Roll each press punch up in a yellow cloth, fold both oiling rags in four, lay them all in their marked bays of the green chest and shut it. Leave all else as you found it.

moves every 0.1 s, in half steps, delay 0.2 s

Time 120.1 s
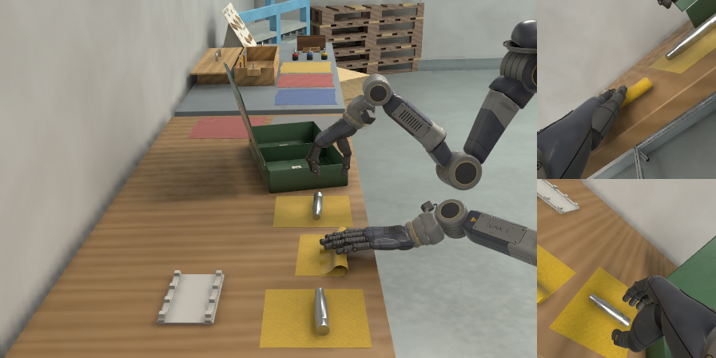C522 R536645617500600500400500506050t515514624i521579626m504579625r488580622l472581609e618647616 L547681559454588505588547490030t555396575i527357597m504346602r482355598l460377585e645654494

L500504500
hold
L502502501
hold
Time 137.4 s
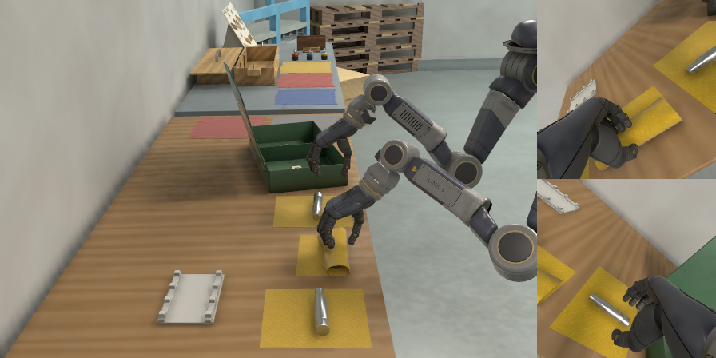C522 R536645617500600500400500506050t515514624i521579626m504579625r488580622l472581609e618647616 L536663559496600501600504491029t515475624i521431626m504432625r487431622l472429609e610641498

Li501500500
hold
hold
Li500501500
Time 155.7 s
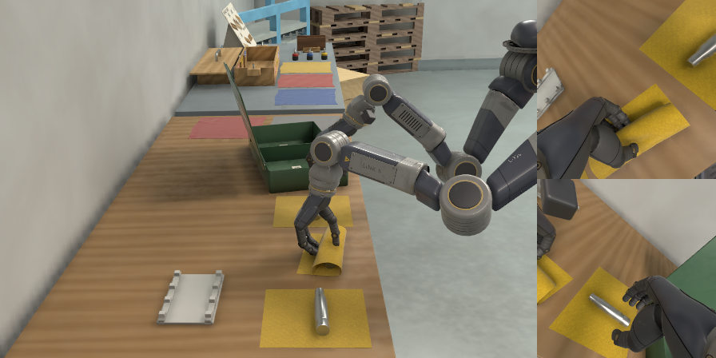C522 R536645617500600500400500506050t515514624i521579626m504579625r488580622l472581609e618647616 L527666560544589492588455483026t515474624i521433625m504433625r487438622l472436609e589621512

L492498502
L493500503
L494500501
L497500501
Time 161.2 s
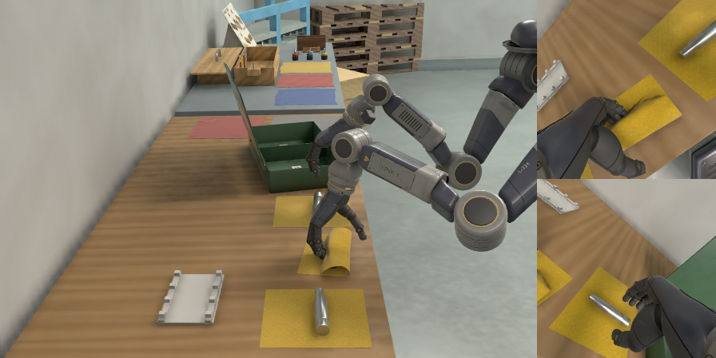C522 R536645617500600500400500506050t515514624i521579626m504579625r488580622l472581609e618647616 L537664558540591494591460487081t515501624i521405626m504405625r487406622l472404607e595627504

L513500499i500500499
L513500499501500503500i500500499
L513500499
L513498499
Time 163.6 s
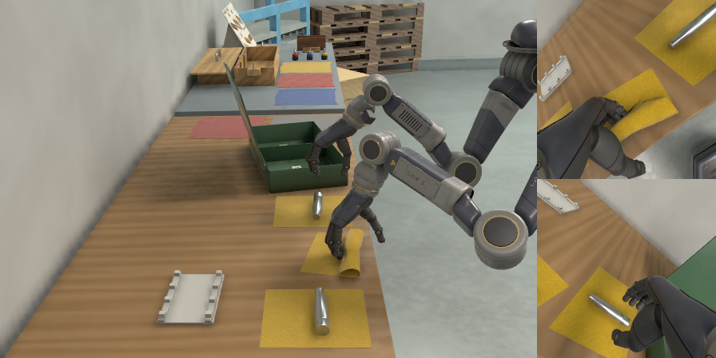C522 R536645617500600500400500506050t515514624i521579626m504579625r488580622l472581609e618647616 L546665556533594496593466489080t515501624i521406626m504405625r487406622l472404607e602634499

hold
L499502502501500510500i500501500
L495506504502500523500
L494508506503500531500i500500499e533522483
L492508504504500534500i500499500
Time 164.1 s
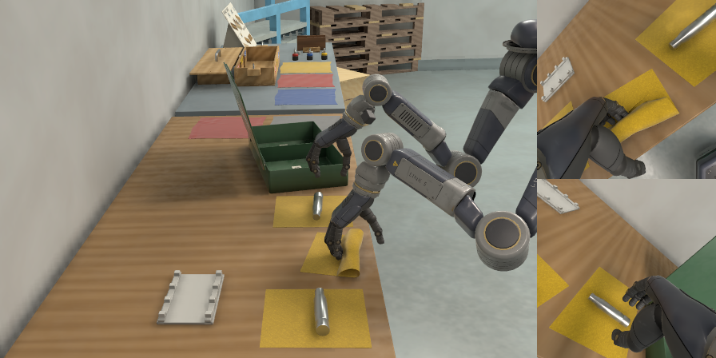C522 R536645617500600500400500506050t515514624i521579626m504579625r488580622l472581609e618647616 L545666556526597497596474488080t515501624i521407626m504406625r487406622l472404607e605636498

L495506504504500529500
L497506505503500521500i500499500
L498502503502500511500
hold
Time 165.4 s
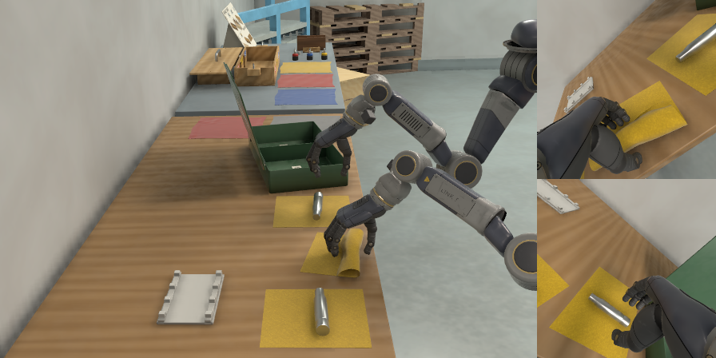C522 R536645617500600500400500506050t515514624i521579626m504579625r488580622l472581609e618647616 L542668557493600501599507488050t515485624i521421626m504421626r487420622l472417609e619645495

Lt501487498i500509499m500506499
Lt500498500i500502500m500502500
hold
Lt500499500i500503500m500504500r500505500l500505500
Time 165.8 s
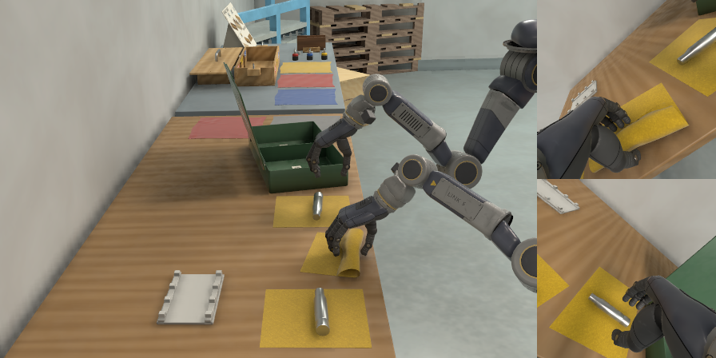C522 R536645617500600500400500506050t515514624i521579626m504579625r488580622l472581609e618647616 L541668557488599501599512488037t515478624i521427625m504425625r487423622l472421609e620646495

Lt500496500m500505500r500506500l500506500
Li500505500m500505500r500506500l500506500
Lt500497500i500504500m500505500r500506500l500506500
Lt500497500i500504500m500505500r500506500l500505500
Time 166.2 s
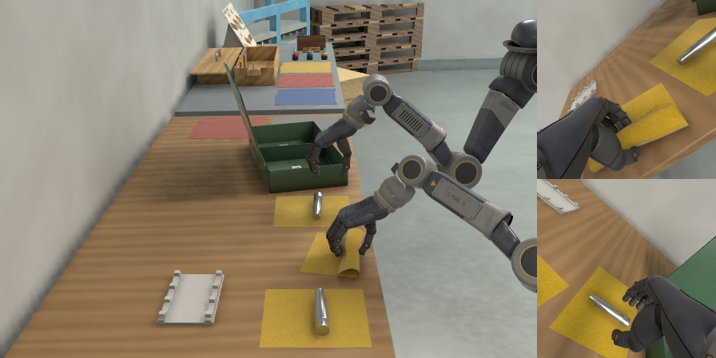C522 R536645617500600500400500506050t515514624i521579626m504579625r488580622l472581609e618647616 L541668557488599501599512488034t515478624i521429625m504429625r487428622l472426609e620646495

Lt500497500i500505500m500505500r500506500l500505500
Lt500496500i500505500m500505500r500506500l500505500
Lt500496500i500505500m500506500r500506500l500505500
Lt500495500i500506500m500506500r500507499l501505500
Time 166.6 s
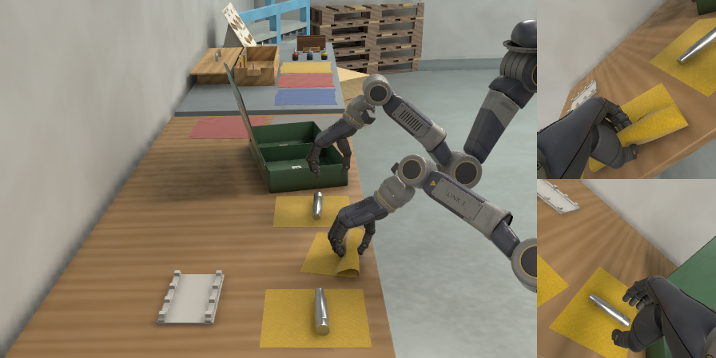C522 R536645617500600500400500506050t515514624i521579626m504579625r488580622l472581609e618647616 L541668557488599501599512488027t515475624i521434626m504434626r487435622l472432609e620646495

Lt500498499i500507499m500507499r501507499l501505500
Lt500498499i500508499m500508499r501507499l500505500
Li500508499m500508499r501507499l500505500
Li500507499m500507499r500506500l500505500
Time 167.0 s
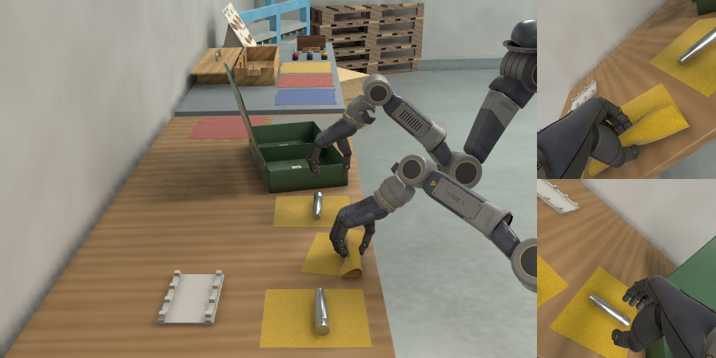C522 R536645617500600500400500506050t515514624i521579626m504579625r488580622l472581609e618647616 L541668557488599501599512488026t516478625i521437626m504439626r487441622l473439609e620646495

Lt499495499i500508499m501508498r500506500l500505500
Li500508499m501503498r500506499l500505500
Lt500486498i499507498m501505498
Lt501472494i499512495m500508497
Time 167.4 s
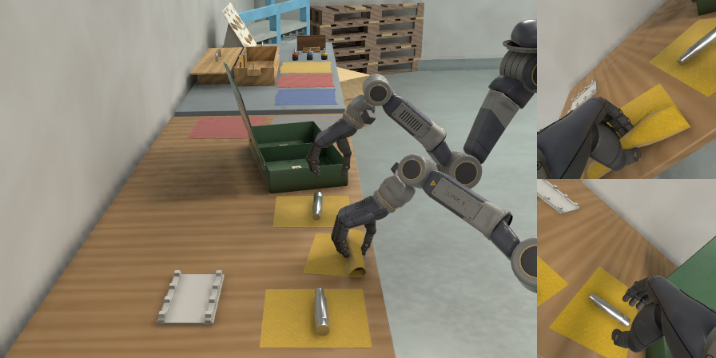C522 R536645617500600500400500506050t515514624i521579626m504579625r488580622l472581609e618647616 L541668557488599501599512488025t516483625i521442627m504443627r487446623l472445609e620646495

Lt502460487i499519491m500511495
L502500501t503458486i499521491m501512494r501507497l500501500
Lt502458485
Lt502456485m501513495l500503500
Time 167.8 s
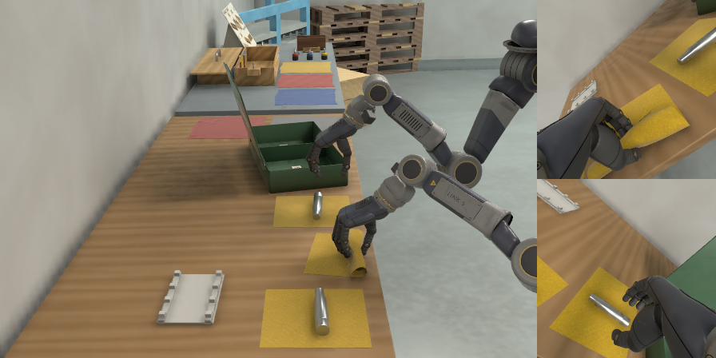C522 R536645617500600500400500506050t515514624i521579626m504579625r488580622l472581609e618647616 L541668557488599501599512488024t517482625i524443626m503444626r487446623l472448609e620646495

Lt502453484m500512495
Li491516493m500512495
Lt503451483i491517493m500512494
Lm500513494
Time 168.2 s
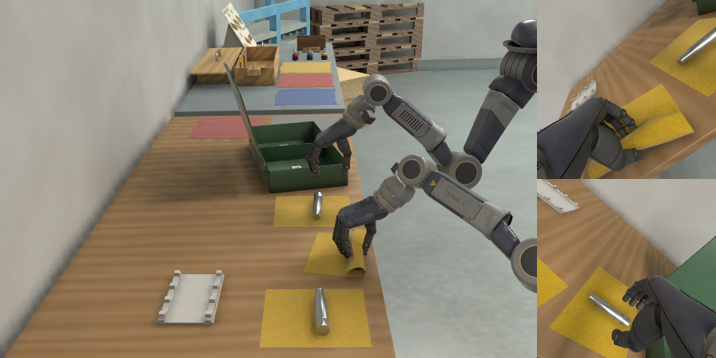C522 R536645617500600500400500506050t515514624i521579626m504579625r488580622l472581609e618647616 L541668557488599501599512488023t517485626i528447625m505447626r487447622l472451609e620646495

Li494521491
Lm500514493
Li494522490
Lt501454484i499524490m500515493
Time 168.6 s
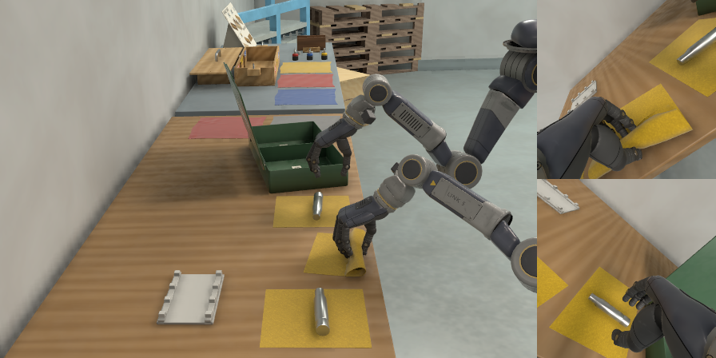C522 R536645617500600500400500506050t515514624i521579626m504579625r488580622l472581609e618647616 L541668557488599501599512488023t518482625i522444627m505446627r487448622l472451609e620646495

hold
hold
Li497525489
Lt500453483
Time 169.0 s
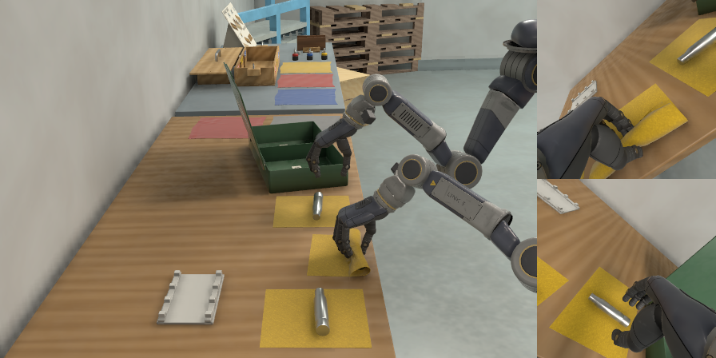C522 R536645617500600500400500506050t515514624i521579626m504579625r488580622l472581609e618647616 L541668557488599501599512488022t520482625i523443627m509446627r487449622l472451609e620646495

hold
L502498501499500497500
L502496501500500493500
L499492502499500487500
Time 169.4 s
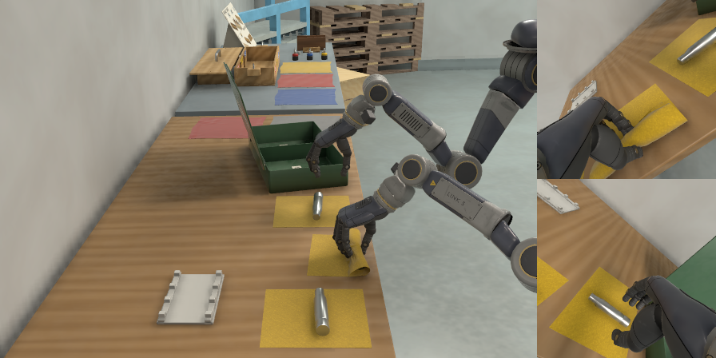C522 R536645617500600500400500506050t515514624i521579626m504579625r488580622l472581609e618647616 L541668557488599501599512488022t520482626i521443627m509446627r487449622l472451609e620645495

L497488501498500482500
L497484501498500477500
L497482501498500474500e446460505
L496482502496500473500
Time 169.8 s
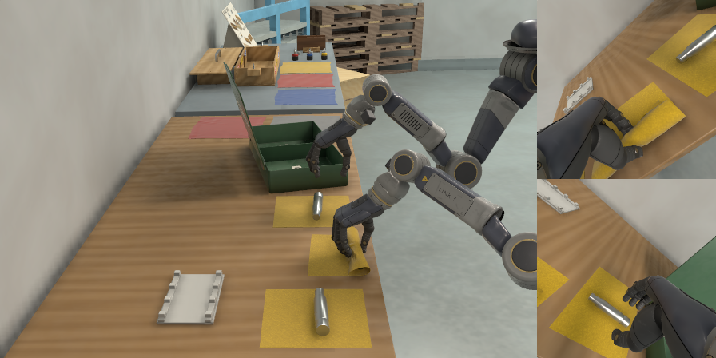C522 R536645617500600500400500506050t515514624i521579626m504579625r488580622l472581609e618647616 L541667557500600500599500488022t520481626i521443627m509446628r487450622l472451609e612641496

L494486501495500472500m496516492
L496486502496500471500
L496488502497500472500
L496490502496500473500
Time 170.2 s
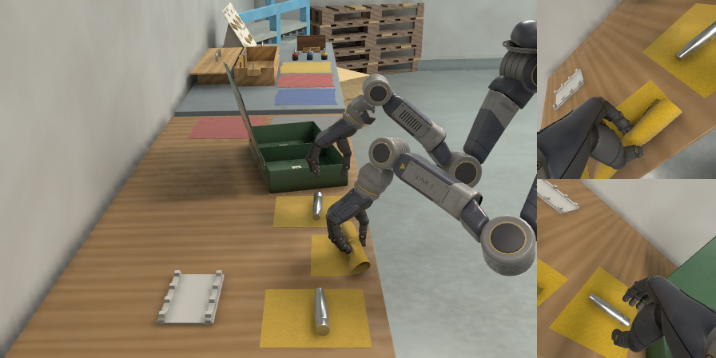C522 R536645617500600500400500506050t515514624i521579626m504579625r488580622l472581609e618647616 L541665557521598497597479488022t520481626i521443627m509446628r487450622l472451609e602633498

L497492501496500473500r501504498
L497492501497500476500
L497492501497500479500
L499492502498500482500
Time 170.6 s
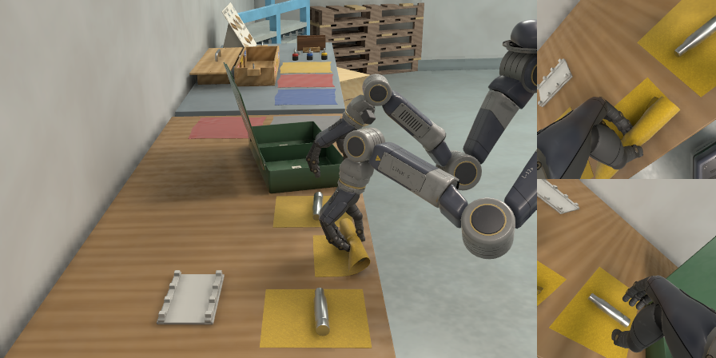C522 R536645617500600500400500506050t515514624i521579626m504579625r488580622l472581609e618647616 L540663557541591495590459489022t520481626i521443627m509445628r487450621l472451609e595627503

L499494502497500486500i498526489
L499496502499500490500
L500496500499500494500
L502496501499500497500
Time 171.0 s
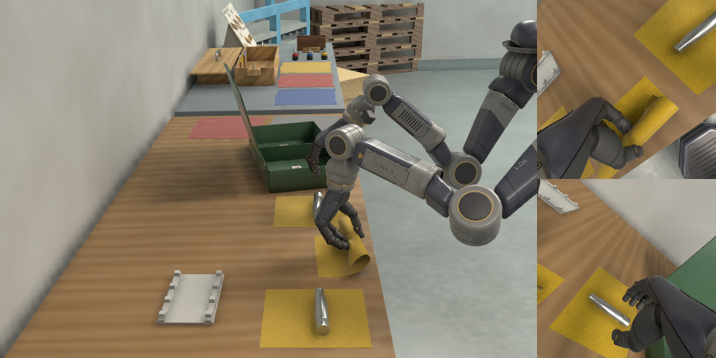C522 R536645617500600500400500506050t515514624i521579626m504579625r488580622l472581609e618647616 L540663557552585493585448489022t520481626i522443627m509445628r487450621l472451609e592624507

hold
hold
hold
hold
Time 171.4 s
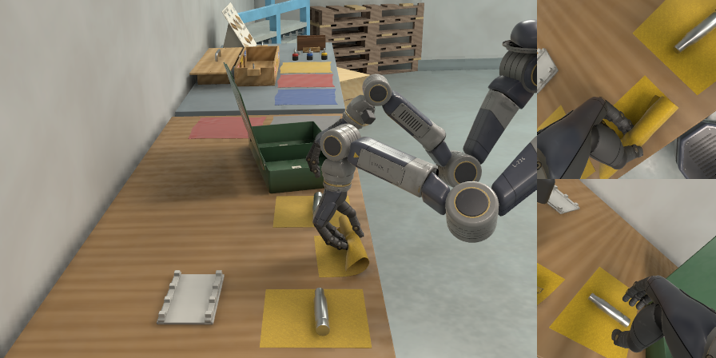C522 R536645617500600500400500506050t515514624i521579626m504579625r488580622l472581609e618647616 L540662558554584493583446489022t520481626i523443627m510445628r487450621l472451609e591623507

hold
hold
hold
hold
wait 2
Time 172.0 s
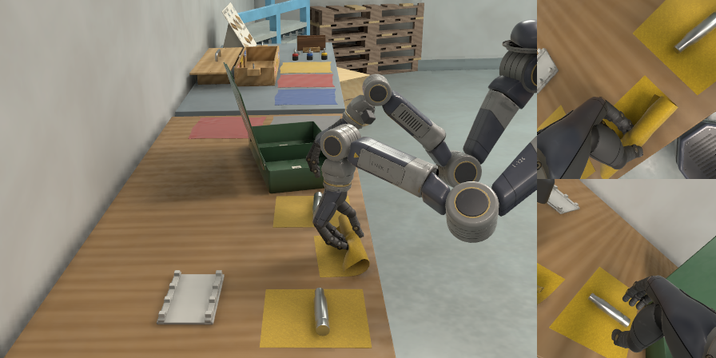C522 R536645617500600500400500506050t515514624i521579626m504579625r488580622l472581609e618647616 L540663557554584493584446489022t520481626i523443627m510445629r487450621l472451609e591624507

L500498500
L496500499
L494502501
L493502500
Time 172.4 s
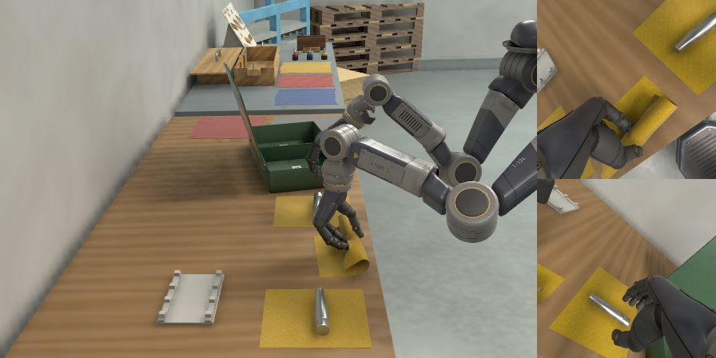C522 R536645617500600500400500506050t515514624i521579626m504579625r488580622l472581609e618647616 L539663557554584493583446490022t520481626i523443627m510445629r487450621l472451609e591623508

L493504500
L492504502
L492504502
L493504500
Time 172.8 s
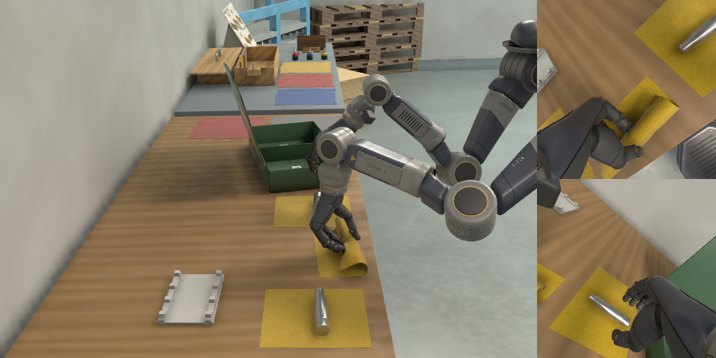C522 R536645617500600500400500506050t515514624i521579626m504579625r488580622l472581609e618647616 L537665557554584493583446489022t520481626i523443627m510445629r487450621l472451609e591623509

L496502499
L497500501
L497500501
L497500501
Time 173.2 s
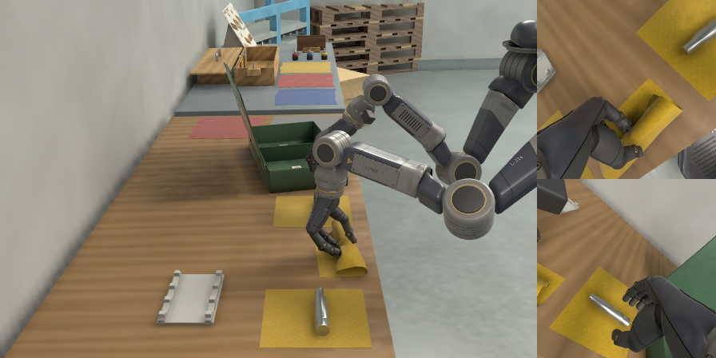C522 R536645617500600500400500506050t515514624i521579626m504579625r488580622l472581609e618647616 L536666557554584493583446489022t520481626i523443627m510445629r487450621l472451609e590623510

hold
hold
hold
hold
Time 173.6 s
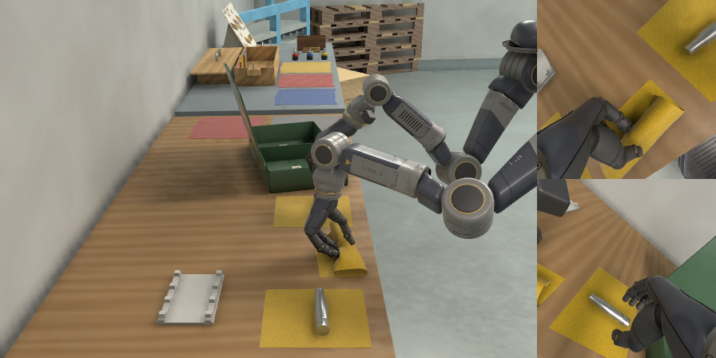C522 R536645617500600500400500506050t515514624i521579626m504579625r488580622l472581609e618647616 L535667557554584493584446489022t520481626i523443627m510445629r487451621l472451609e590623510

hold
hold
L503496499
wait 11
L504494501
L507496500
L512496501
L513496502
L516496501
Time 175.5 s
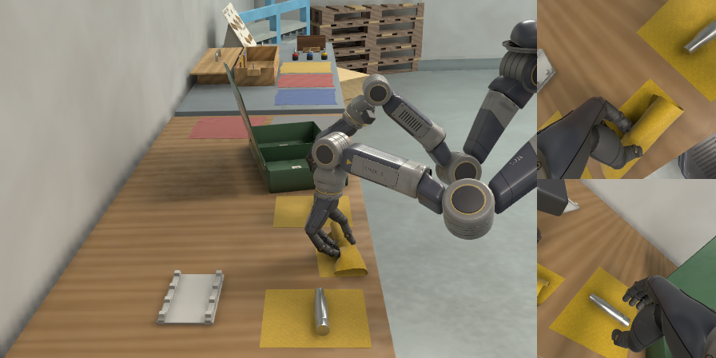C522 R536645617500600500400500506050t515514624i521579626m504579625r488580622l472581609e618647616 L536667557554584493584446490022t520481626i523443627m510445629r487451621l472451609e591623509

L519496501
L518496502e503500492
L518496502
L516496501
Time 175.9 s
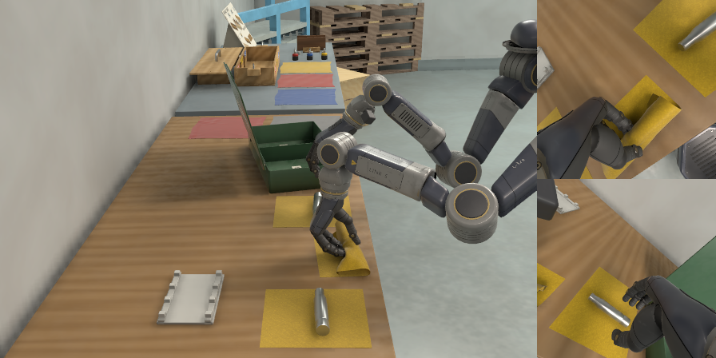C522 R536645617500600500400500506050t515514624i521579626m504579625r488580622l472581609e618647616 L539667557553584493584446489022t520481626i523443627m510445629r487451621l472451609e592625507

L516496501
L512496501
L509496501
L509496501
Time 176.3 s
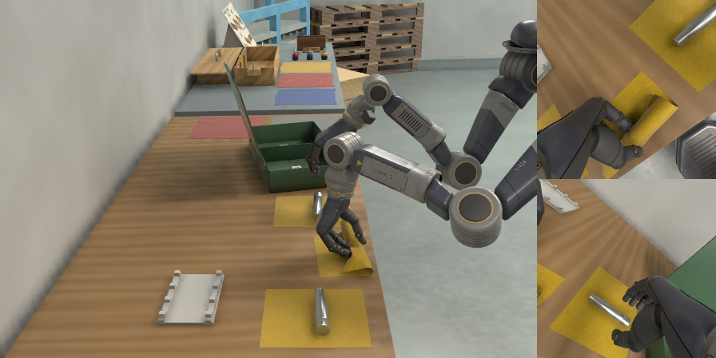C522 R536645617500600500400500506050t515514624i521579626m504579625r488580622l472581609e618647616 L542667557553584493584446489022t520481626i523443627m510445629r487451621l472451609e593626506

L507496500
hold
hold
hold
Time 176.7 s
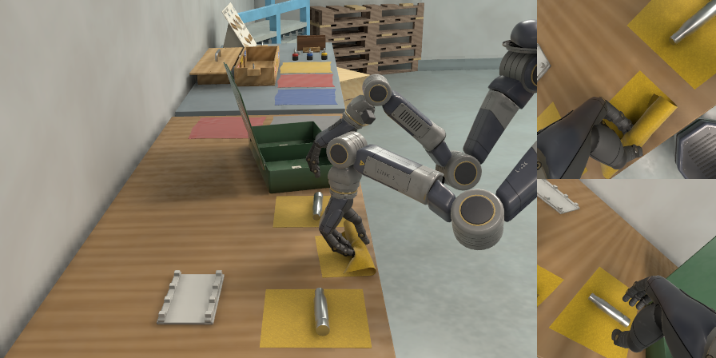C522 R536645617500600500400500506050t515514624i521579626m504579625r488580622l472581609e618647616 L543667557554584493584446490022t520481626i523443627m510445629r487451621l472451609e594627506

L502496501499500502500
L503496502499500504500
L504496501502500508500
L504496501502500511500
L506496502502500516500
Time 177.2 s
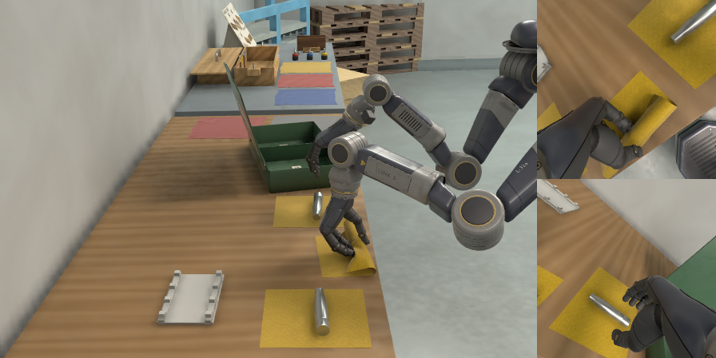C522 R536645617500600500400500506050t515514624i521579626m504579625r488580622l472581609e618647616 L543667558551585493585448490022t520481626i523443627m510445629r487451621l472451609e595628505

L506498499502500518500
L506500499502500518500
L504498501503500517500
L506498502503500514500
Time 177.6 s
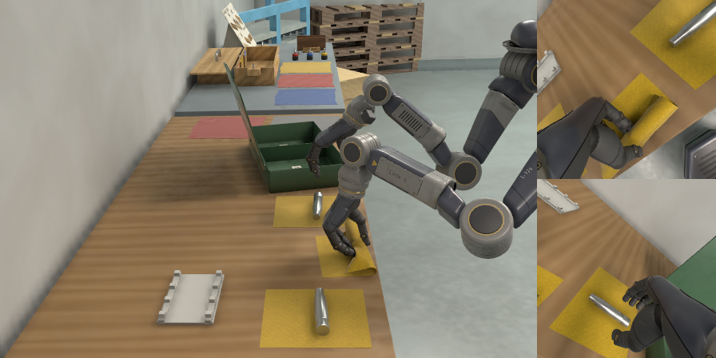C522 R536645617500600500400500506050t515514624i521579626m504579625r488580622l472581609e618647616 L543667557541591495590459489022t520481626i523443628m510445628r487451621l472451609e599631502

L504498501503500514500
L504500501502500511500t499453483
L504498501503500509500
L504498501502500508500
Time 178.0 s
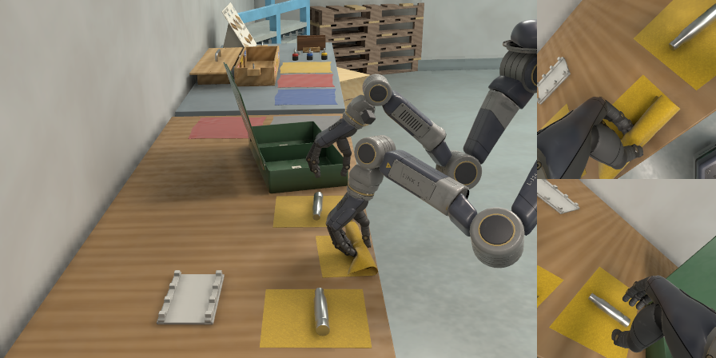C522 R536645617500600500400500506050t515514624i521579626m504579625r488580622l472581609e618647616 L544668557530595496594469489022t521481626i523443628m509445628r487451621l472451609e603634499

hold
hold
L502498501502500501500r501503499
hold
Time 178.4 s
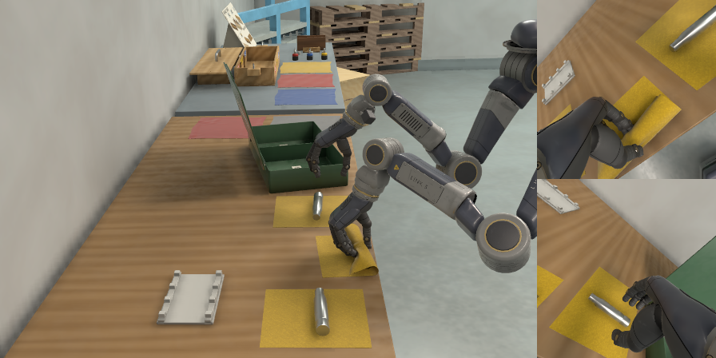C522 R536645617500600500400500506050t515514624i521579626m504579625r488580622l472581609e618647616 L544668557526596496596474489022t521481626i523443628m509445628r487451621l472451609e604636499

hold
L503498499501502506500t499460487i496523491m495513493r500501499l500498500
L504498501503502509500t497473493i498507497m495503496r500493500l498491501e511504488
L504496501502500511500t494491498i499493498m497488497r499483501l499480501
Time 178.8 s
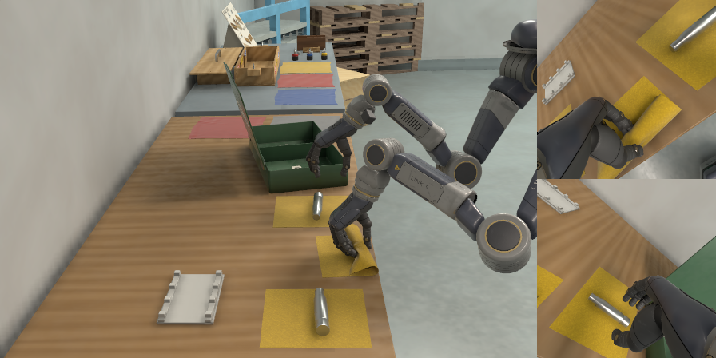C522 R536645617500600500400500506050t515514624i521579626m504579625r488580622l472581609e618647616 L544668557524597496596475488022t521480626i524442628m507445628r488450621l472451609e605636498

L504494498502500511500t494499499i497487498m500486499r500480501l500479500
L504494501502500511500t495501499i499488497m500489499r501485500
L504496501501500510500t497503500i498491498m500491499r501492500l501492499
L503498502501500506500t499502500i499497500m500496499r500497500l501496500
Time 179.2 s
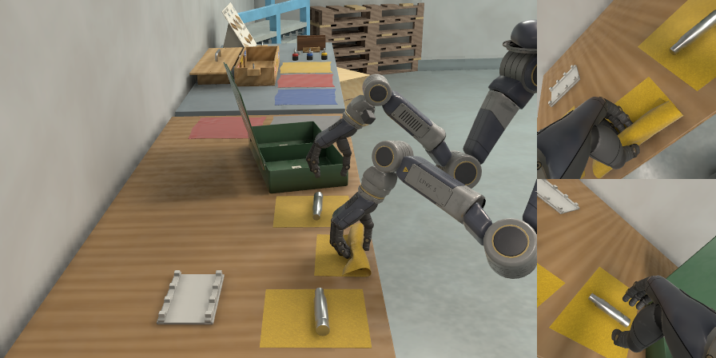C522 R536645617500600500400500506050t515514624i521579626m504579625r488580622l472581609e618647616 L544667557516599498598484488032t515477624i521430626m504432626r487430622l471429610e608638496

Lt500501500l501498500
Lt501500500i500502501
L503498499
hold
L501498503
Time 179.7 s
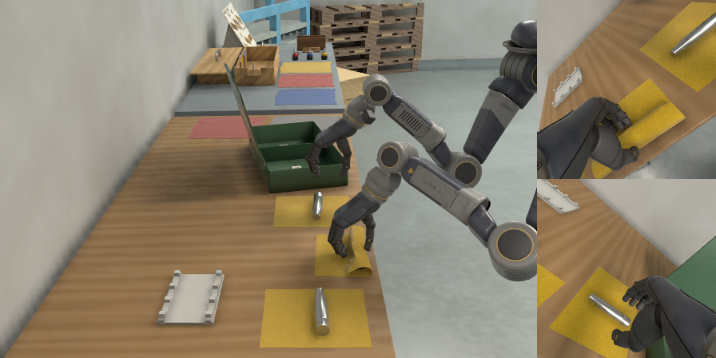C522 R536645617500600500400500506050t515514624i521579626m504579625r488580622l472581609e618647616 L544667557514599498598486488037t515479624i521428626m504427625r488427622l472425609e609639496

L498498503
L495496504
L493496503
L489494502
L486492503
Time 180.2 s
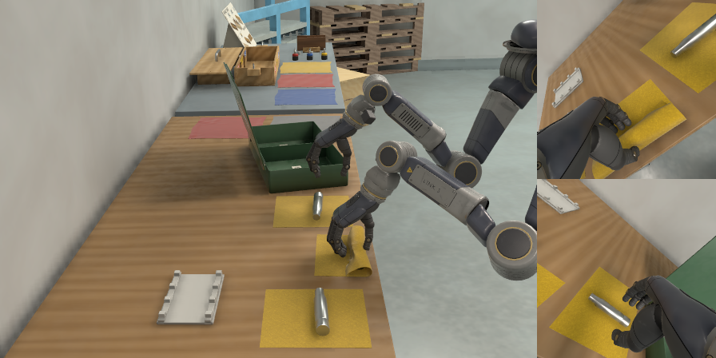C522 R536645617500600500400500506050t515514624i521579626m504579625r488580622l472581609e618647616 L543667558514599498598486488037t515479625i521428626m504427625r488427622l472425609e608638497

L484492502t500498500
L484494502
L486496503
L484498502
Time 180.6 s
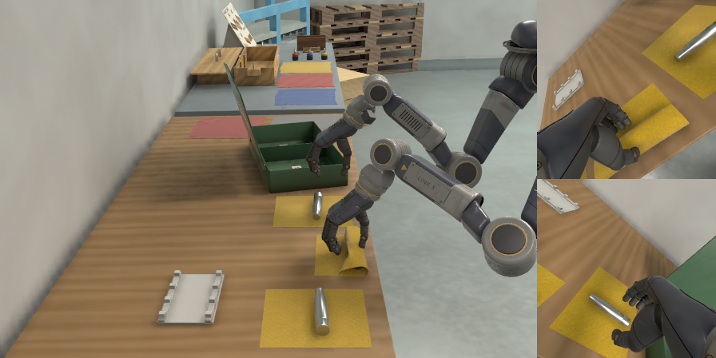C522 R536645617500600500400500506050t515514624i521579626m504579625r488580622l472581609e618647616 L540666558514599498598486488037t515480625i521428626m504427625r488427622l472425609e605636498

L484498502
L484498502
L484500502
L484500502t500497499
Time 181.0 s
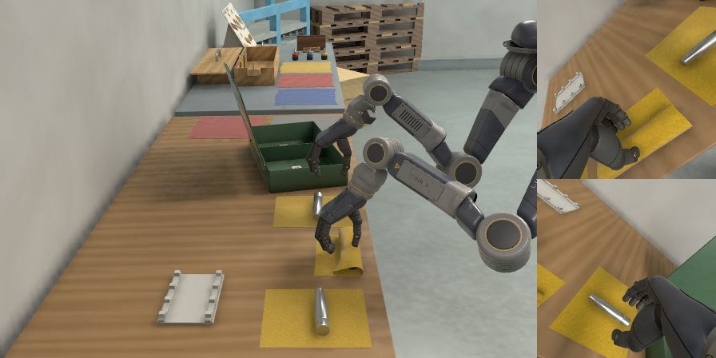C522 R536645617500600500400500506050t515514624i521579626m504579625r488580622l472581609e618647616 L536665558514599498598486488038t515481625i521428626m504427625r488427622l472425609e603634499

L484500502t501495499
L484502502t501494499
L486504503
L489506502t501495500
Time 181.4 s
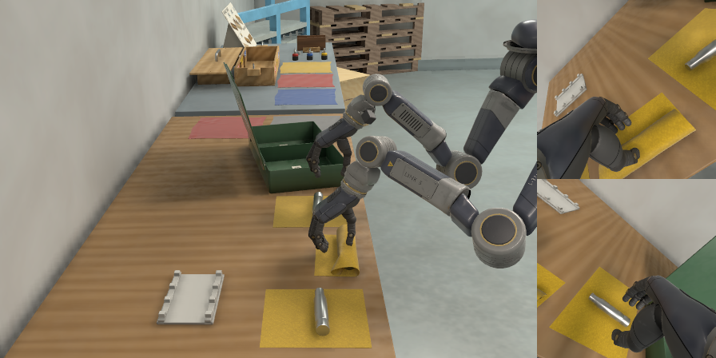C522 R536645617500600500400500506050t515514624i521579626m504579625r488580622l472581609e618647616 L532664559514599498598486488038t514480624i521428626m504427625r488427622l472425609e601633500

L492506502
L494506501
L499508502t502498500
L501508503t502500500
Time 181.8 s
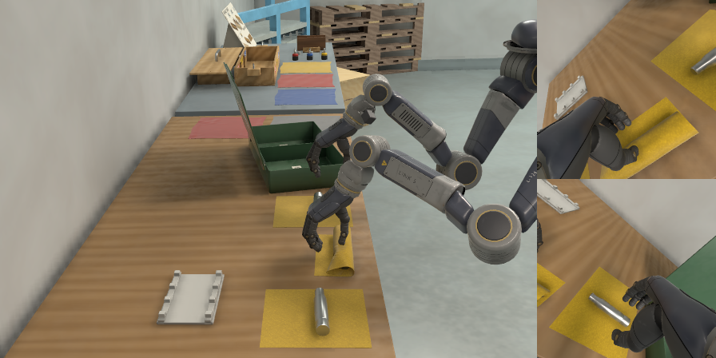C522 R536645617500600500400500506050t515514624i521579626m504579625r488580622l472581609e618647616 L529664559514599498598486488034t514476624i521428626m504427625r488427622l472425609e599632501

Lt502501500
hold
Lt503502501
L504506501
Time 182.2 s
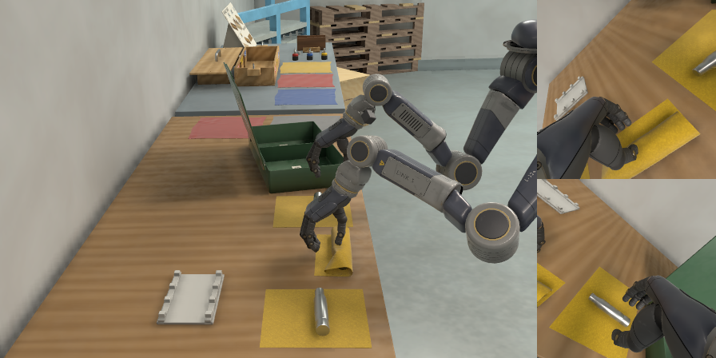C522 R536645617500600500400500506050t515514624i521579626m504579625r488580622l472581609e618647616 L529664559514599498598486488034t514476624i521428626m504427625r488427622l472425609e599631501

Lt503502501
L504504501
L506500502t503502501
L509496501
